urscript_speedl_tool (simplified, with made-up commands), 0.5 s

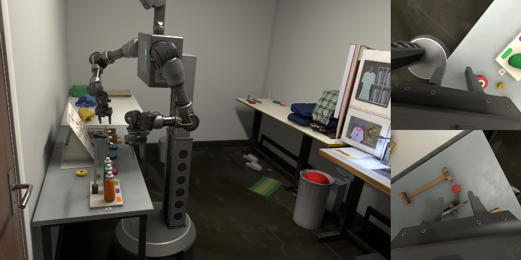R -590 673 2056, -1 93 37, 100 0 3, 56. L -253 656 1469, 15 98 -15, -71 0 -70, 46. Base. Camera 750, 3 31 95, 100 -9 0

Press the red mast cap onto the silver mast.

right: speedl(in_tool([0.010, 0.004, 0.022, 0.00, 0.03, 0.03]), a=5)
right: rq_move(124)
left: speedl(in_tool([0.000, 0.000, 0.000, 0.00, 0.00, 0.00]), a=5)
left: rq_move(149)
set_base([0.000, 0.000, 0.000])
